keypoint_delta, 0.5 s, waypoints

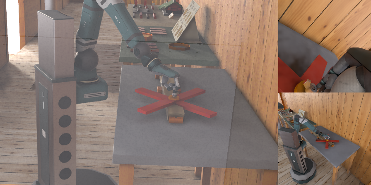R 179 612 1786, 25 95 -20, 74 -32 -59, 0, tips 21 44 80, 17 47 124, 6 44 74. Base. Camera 1509, 2 32 95, 100 -5 0

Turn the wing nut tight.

R476500527502500500502500501t500500501i499505502m500500500 B500500500
